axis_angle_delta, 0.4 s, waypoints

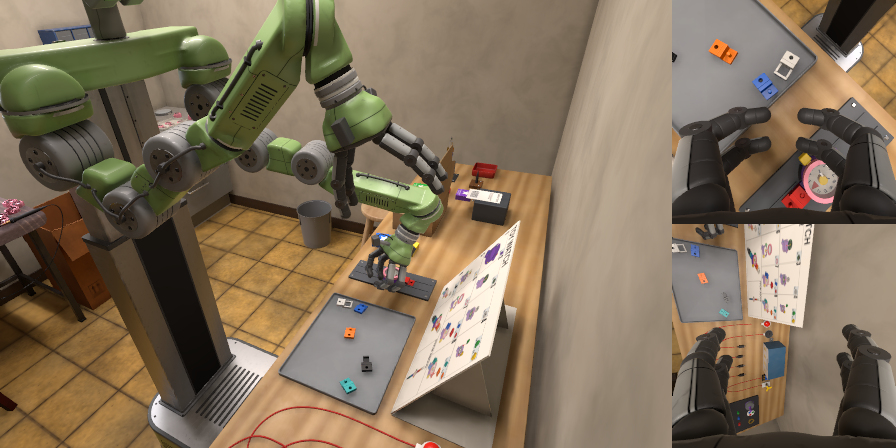R 695 -93 486, 41 11 -90, 90 8 42, 126, tips 18 -74 147, 18 74 147, -18 74 147, -18 -74 147. L 568 172 54, -36 -36 -86, -71 71 0, 26, tips 18 21 131, 18 -21 131, -18 -22 131, -18 21 131. Base. Camera 866 -565 748, -41 74 -53, 89 46 -5

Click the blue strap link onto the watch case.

right position: 0.0 0.0 0.0
left position: -1.3 -0.7 -0.1; rotation: 0.04 -0.06 -1.00 32.0; gripper: 2.5; index: 0.0 0.1 0.0; middle: 0.0 -0.1 0.0; ring: 0.0 0.0 0.0
base: 0.0 0.0 0.0
